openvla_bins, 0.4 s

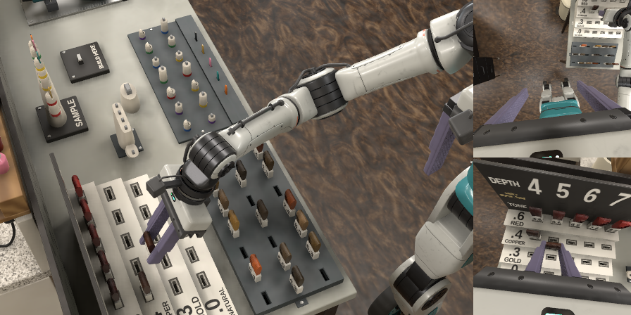R -158 169 1215, -46 67 58, -39 -74 54, 33. L 297 56 820, -1 59 81, -56 -68 48, 128. Camera 1991, 1 -59 -81

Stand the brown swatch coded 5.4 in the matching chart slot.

106 138 132 128 128 128 0 128 128 128 128 128 128 255
